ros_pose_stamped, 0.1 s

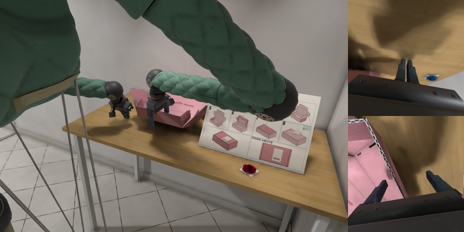R 599 -100 72, 12 0 -99, -98 13 -12, 104. L 652 132 20, 50 8 -86, 2 99 11, 5. Base. Camera -229 -554 562, 82 38 -44, 43 -90 3
right_pose: {position: {x: 0.5986, y: -0.0998, z: 0.0725}, orientation: {x: -0.657, y: 0.752, z: -0.041, w: 0.044}}
right_gripper: {position: 0.1039}
left_pose: {position: {x: 0.6524, y: 0.1321, z: 0.0198}, orientation: {x: 0.022, y: 0.965, z: 0.050, w: 0.258}}
left_gripper: {position: 0.0054}
base: {forward: 0.0000, left: 0.0000, turn_left: 0.000}

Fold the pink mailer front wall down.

right_pose: {position: {x: 0.5982, y: -0.1005, z: 0.0730}, orientation: {x: -0.657, y: 0.752, z: -0.041, w: 0.045}}
left_pose: {position: {x: 0.6518, y: 0.1313, z: 0.0220}, orientation: {x: 0.023, y: 0.965, z: 0.048, w: 0.257}}
left_gripper: {position: 0.0000}
